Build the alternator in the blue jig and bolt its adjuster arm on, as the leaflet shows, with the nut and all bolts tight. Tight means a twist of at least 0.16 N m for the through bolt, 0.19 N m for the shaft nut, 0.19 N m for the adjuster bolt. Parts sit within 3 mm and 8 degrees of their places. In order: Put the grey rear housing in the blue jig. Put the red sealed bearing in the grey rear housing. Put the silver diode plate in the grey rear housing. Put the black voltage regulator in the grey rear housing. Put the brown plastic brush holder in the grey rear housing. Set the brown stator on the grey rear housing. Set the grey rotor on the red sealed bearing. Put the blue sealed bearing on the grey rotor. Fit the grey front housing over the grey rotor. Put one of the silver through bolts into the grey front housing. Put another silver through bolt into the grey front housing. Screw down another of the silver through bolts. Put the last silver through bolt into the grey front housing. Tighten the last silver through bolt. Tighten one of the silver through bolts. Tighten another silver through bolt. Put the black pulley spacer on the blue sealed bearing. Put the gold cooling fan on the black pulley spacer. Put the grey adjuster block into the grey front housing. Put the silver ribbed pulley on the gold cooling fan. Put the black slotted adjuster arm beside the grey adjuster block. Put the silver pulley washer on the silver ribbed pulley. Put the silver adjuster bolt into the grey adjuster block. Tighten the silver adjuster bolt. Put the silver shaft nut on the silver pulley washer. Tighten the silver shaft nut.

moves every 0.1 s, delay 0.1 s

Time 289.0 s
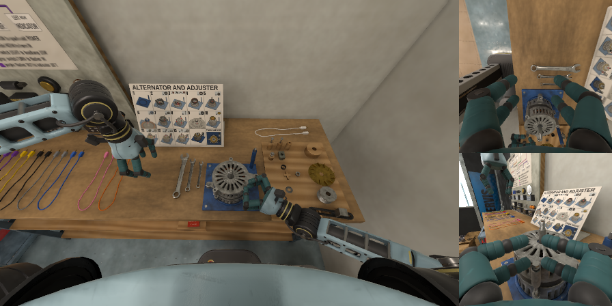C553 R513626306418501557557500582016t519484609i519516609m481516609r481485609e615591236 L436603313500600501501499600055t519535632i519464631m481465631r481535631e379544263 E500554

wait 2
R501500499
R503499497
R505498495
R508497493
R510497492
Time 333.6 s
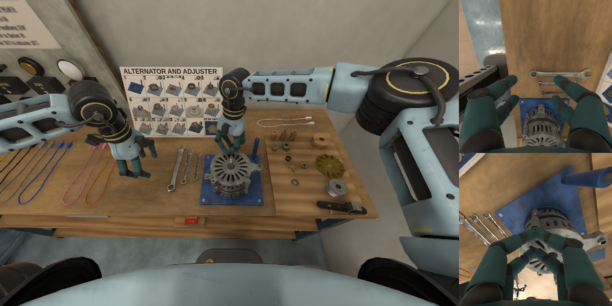C553 R500610335489599487576500434000t518494628i519506629m481505630r481494630e569538302 L437603313500600501501499600055t519535632i519464631m481465631r481535631e379543262 E500554

R495502508500575501500
R496502509500575501500e500482496
R499502509500575501500
R501502510500575501500
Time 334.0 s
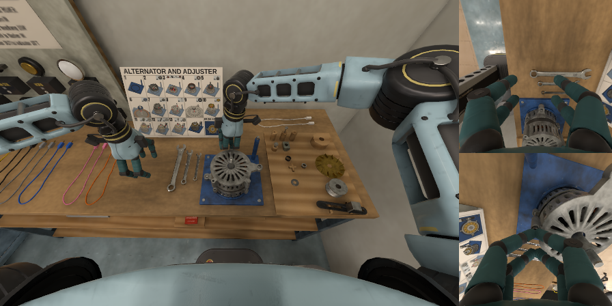C553 R499610338484599499511500401000t518494629i519506629m481505630r481494630e571534301 L436603313500600501501499600055t519535632i519464631m481465631r481535631e379543263 E500554

R503502509500575501500
R506502509500575501500
R508502507500574501500
R509502505501573500500
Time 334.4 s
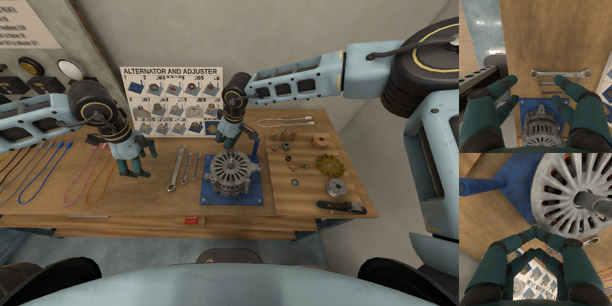C553 R500610341488599511432500426000t518494629i519505629m481505630r481494630e568527299 L437603313500600501501499600055t519535632i519464631m481465631r481535631e379543263 E500554

R509502503501565500500
R508502501501551500500
R506502499501533500500t500495502i500505502m500499501r500502501
R504502499500518500500t500498501i500500501m500497499r500503499
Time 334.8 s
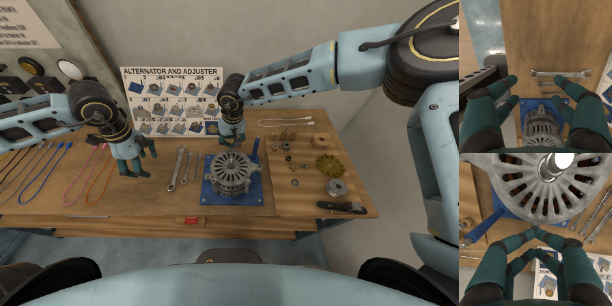C553 R503610342498599517401500487000t518493629i519505629m481505630r481494630e562520297 L437603313500600501501499600055t519535632i519464631m481465631r481535631e379543263 E500554

Rt500502500i500494498m500490496r500509496
Rt500507497i500488494m500484491r500515492
hold
Ri500489495
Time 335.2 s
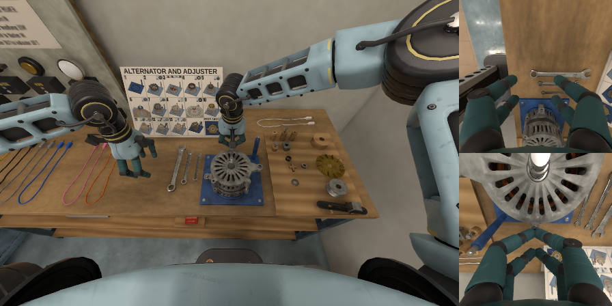C553 R503610342500599517400500498000t518493629i519505629m481505630r481494630e561520297 L437603313500600501501499600055t519535632i519464631m481465631r481535631e379543262 E500554

Rm500486492
Rt500503499i500494497m500491495r500509495
R502502499501499500500t500497501i500503501m500502499r500499499
Rt500492502i500509502m500509500r500492500
Ri500510503m500509501r500491501
R501502499i500511503r500493501
Ri500512504
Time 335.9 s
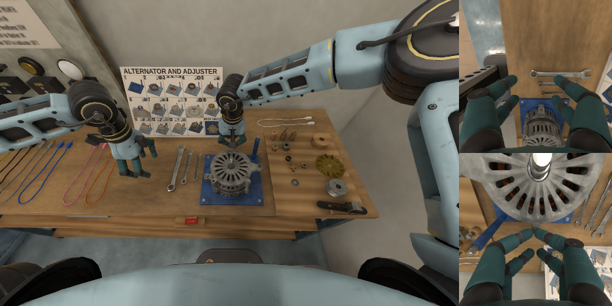C553 R503610342500599517400500498003t518487630i519506628m481511630r481489630e561519297 L437603313500600501501499600055t519535632i519464631m481465631r481535631e379543262 E500554

Ri500514504
R500501499500498500500
R500498499500490500500i500501500m500501500
R498497499500479500500i500497499
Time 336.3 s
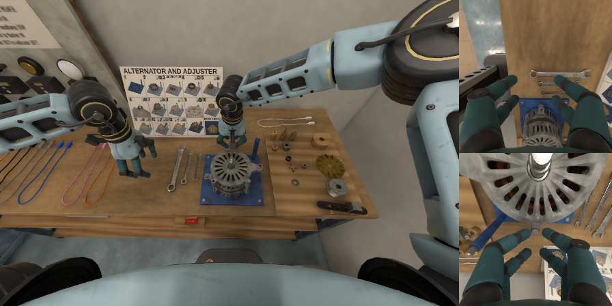C554 R503611342500599517400500497017t518485631i519519632m481514631r481486631e561520296 L437603313500600500501500600055t519535632i519464631m481465631r481535631e379543262 E500554

R496498498500460500500i500496499
R493499497500444500500
R493499495500433500500i500498500e519518506
R493499493500428501500e518522507
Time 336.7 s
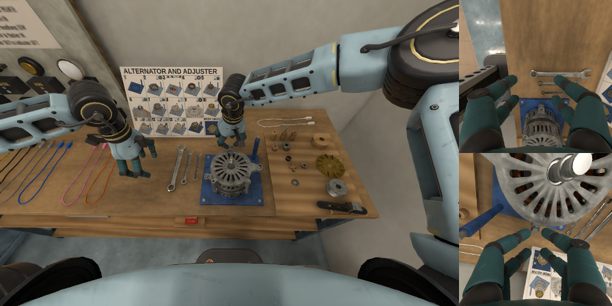C553 R501610342494599515408500460015t518485631i519516631m481515631r481485631e564522298 L437603313500600501501499600055t519535632i519464631m481465631r481535631e379543262 E500554

R494499491500426501500e516523506
R496500490500425501500e514525506
R499500489500425501500e509524506
R501500488500425501500
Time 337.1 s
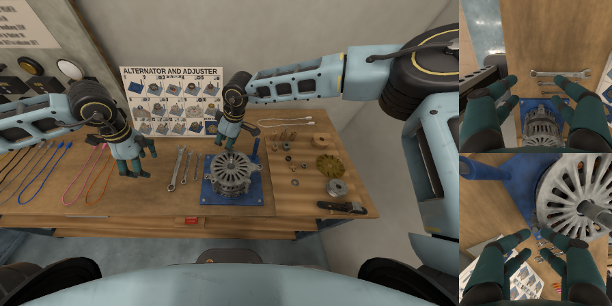C554 R499610339484599505467500406014t518485631i519515631m481515631r481485631e570529300 L437602313500600501501499600055t519535632i519464631m481465631r481535631e379543262 E500554

R503500489500425501500
R505500489500425501500
R507500490500425500500
R509499491500425500500
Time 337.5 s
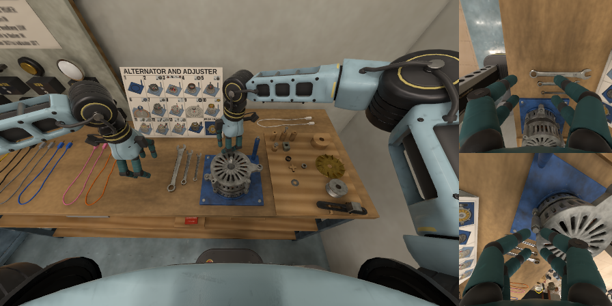C554 R499611336485599491549500413013t518485631i519515631m481515631r481485631e570536301 L437603313500600501501499600055t519535632i519464631m481465631r481535631e379543262 E500554

R510499494500425500500
R511499495500425501500
R512500498500424500500e489504501
R512500500500425500500e489502501
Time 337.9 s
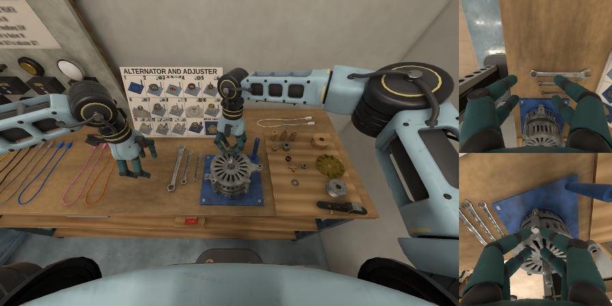C554 R502610333497599483598500480013t518485631i519515631m481515631r481485631e568540302 L437603313500600501501499600055t519535632i519464631m481465631r481535631e379543262 E500554

R511500502500425500500e489500501
R510499504499425500500
R509499507500425500500
R507499508500425500500
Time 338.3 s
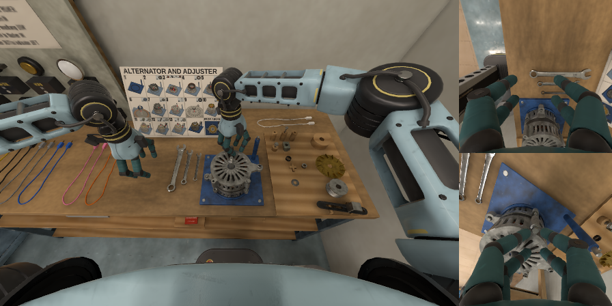C554 R506610334511599487579500561013t518485631i519515631m481515631r481485631e565540303 L437603313500600501501499600055t519535632i519464631m481465631r481535631e379543262 E500554

R505500509500425500500
R503500509500425499500
R500500509500425499500
R498500508500428500500
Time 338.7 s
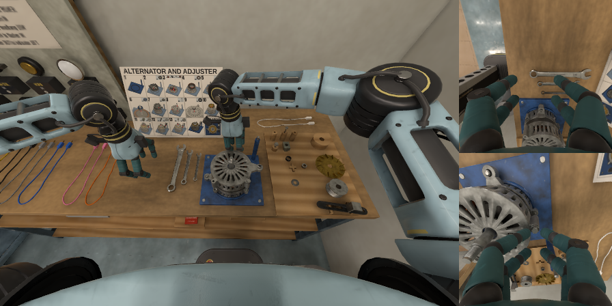C554 R508610338517599499506500600013t518485631i519515631m481515631r481485631e565540303 L437603313500600501501499600055t519535632i519464631m481465631r481535631e379543262 E500554

R497501506500440500500
R497501504500455500500e505498499
R498501502500473500500
hold
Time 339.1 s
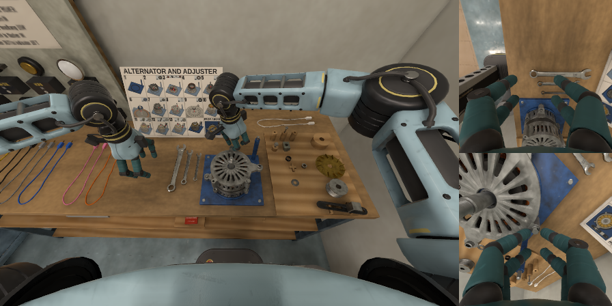C554 R507611340514598511439500579013t518485631i519515631m481515631r481485631e567540302 L437603313500600501501499600055t519535632i519464631m481465631r481535631e379543262 E500554

R500500499500495500500
hold
hold
hold
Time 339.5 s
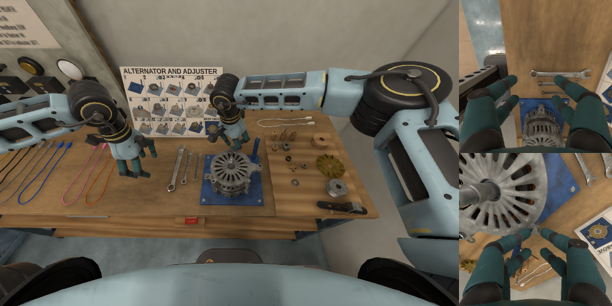C554 R506611341513598512430500571013t518485631i519515631m481515631r481485631e567540302 L437603313500600501501499600055t519535632i519464631m481465631r481535631e379543262 E500554

Rt501504500i500495500m500495500r500504500
hold
R501499499i500495500m500495500r500505500
Rt500499500i500499500m500495500r500505500
Rm500495500r500505500
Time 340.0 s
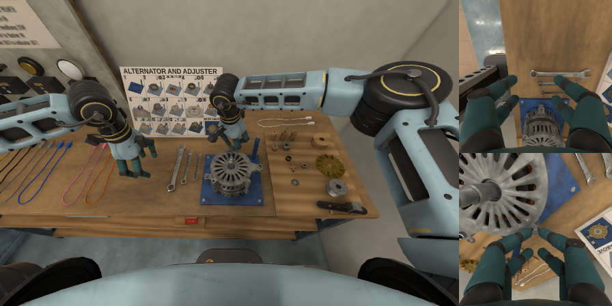C553 R506611341513598512430500571008t519488631i519512632m481511631r481489631e567540302 L437603313500600501501499600055t519535632i519464631m481465631r481535631e379543262 E500554

Rm500495500r500505500
R502500498500505500500m500496500r500505500
R503500497500515500500t500504499i500492497m500495497r500505498
R505499496500531500500t500508497i500486494m500489494r500510494
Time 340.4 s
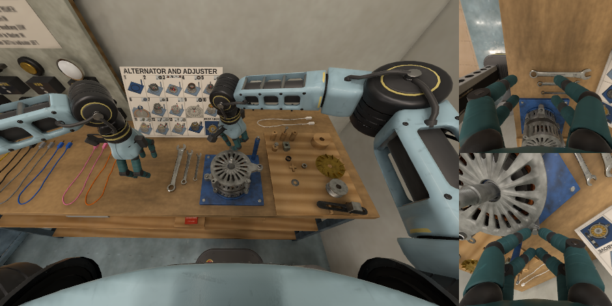C554 R506611341513598512432500573010t519486631i519512632m481507632r481493631e567540302 L437603313500600501501499600055t519535632i519464631m481465631r481535631e379543262 E500554

R506499494500548500500t500511495i500482491m500485491r500514491
R505499491500562500500t500509496i500483492
R504500489500570500500t500504499i500491497m500491496r500509496
R502501488500574500500t500502500i500494498m500490496
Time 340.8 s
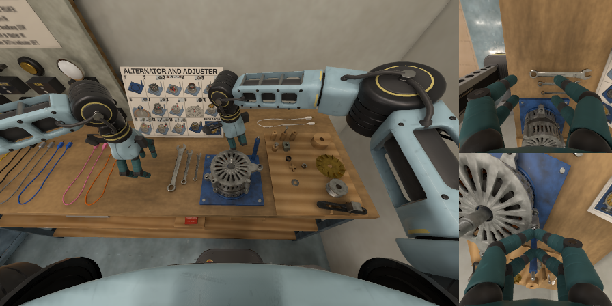C553 R508610339517599503479500598000t519493628i519505628m481505630r481494630e566540303 L437603313500600501501499600055t519535632i519464631m481465631r481535631e379543262 E500554

R500501488500575500500t500503499i500493497m500489495r500511495e496503501
R497502488500575500500t500500502i500505502m500499501r500502501e499501500
R495502489500575500500
R493502491500575500500t500501502
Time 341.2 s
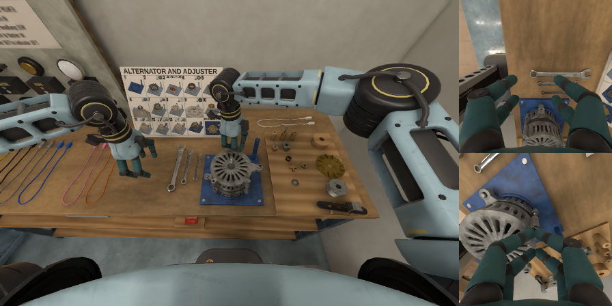C553 R507610335513599490560500580000t519492630i519506629m481506631r481493631e565541303 L437603313500600501501499600055t519535632i519464631m481465631r481535631e379543262 E500554

R493502493499575499500t500503501
R492502495499575500500t500501500m500496498
R491502497499576500500t500504498i500496499m500490496r500510496
R491502500499576500500t500508496i500489496m500484492r500516492e509495498
